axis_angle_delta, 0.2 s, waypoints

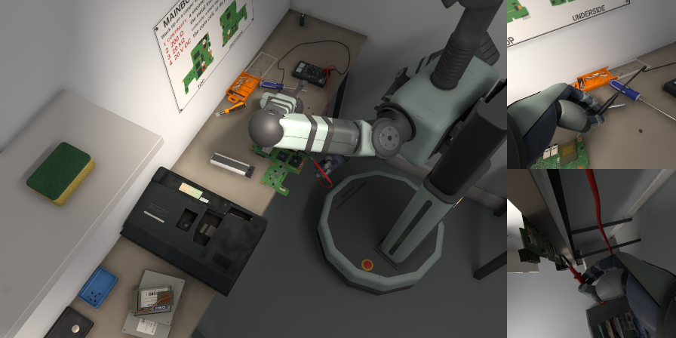R 211 222 705, -32 69 64, 28 72 -64, 5, tips 13 29 104, 20 46 105, 6 46 105, -8 36 47. L 473 190 803, 21 -49 -85, -91 -41 1, 5, tips 12 -29 104, 20 -47 105, 5 -46 105, -8 -36 47. Base. Camera -184 821 1971, 38 -30 -87, -67 -74 -4

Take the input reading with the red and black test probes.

right position: 0.0 0.0 0.0; gripper: 0.0; thumb: 0.2 1.2 -0.4; index: -0.1 -0.6 -0.2; middle: -0.1 -0.5 -0.3; ring: 0.0 0.0 0.0
left position: -0.3 -0.2 -0.6; rotation: 0.94 -0.25 0.23 0.2; gripper: 0.0; thumb: 0.2 -1.3 -0.4; index: -0.1 0.5 -0.1; middle: 0.0 0.5 -0.2; ring: 0.0 0.0 0.0
